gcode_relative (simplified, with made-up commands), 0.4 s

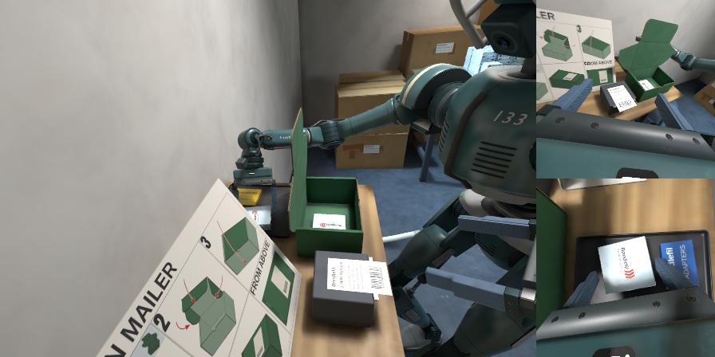R 577 -205 837, 11 53 -84, 98 -20 0, 99. L 354 237 1047, 53 -79 -31, -83 -56 1, 110. Base. Camera 609 452 1334, -10 -85 -52, -98 18 -11

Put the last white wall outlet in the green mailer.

T1 G91 G1 X0.0 Y-0.2 Z-9.1
